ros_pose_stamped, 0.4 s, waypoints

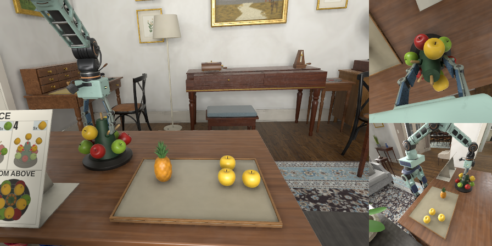R 667 68 136, 4 0 -100, 7 100 1, 76. Base. Camera -77 -361 417, 93 14 -33, 14 -99 -5
pose: {position: {x: 0.6674, y: 0.0683, z: 0.1363}, orientation: {x: 0.036, y: 0.999, z: 0.003, w: 0.017}}
gripper: {position: 0.0758}
base: {forward: 0.0000, left: 0.0000, turn_left: 0.000}

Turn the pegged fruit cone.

pose: {position: {x: 0.6669, y: 0.0690, z: 0.1343}, orientation: {x: 0.090, y: 0.996, z: 0.003, w: 0.018}}
gripper: {position: 0.0726}
base: {forward: 0.0001, left: -0.0001, turn_left: 0.000}
